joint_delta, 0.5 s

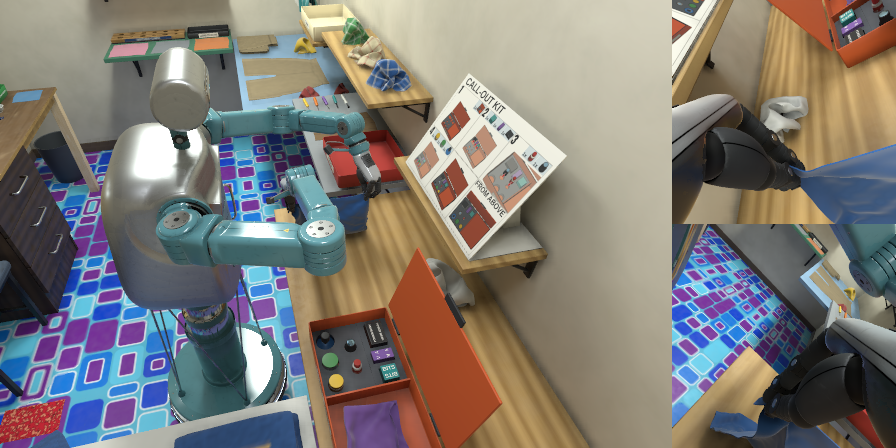R joints 104 29 -98 125 89 -40 3, 323 39 208, 0 11 -99, -6 99 11, 0, tips 13 40 125, 21 46 124, 4 48 126. L joints 84 24 -68 83 81 -68 -10, 564 39 207, 0 0 -100, -45 89 0, 0, tips 12 -44 125, 22 -49 125, 2 -47 125. Torso joints 297. Base. Camera 234 -949 1012, 17 73 -66, 97 -23 0

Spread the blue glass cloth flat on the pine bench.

R451607462546473519426500t506530486i498483491m501490494 L472421471449441544531500t507469485i496521490m503509495 B500500500
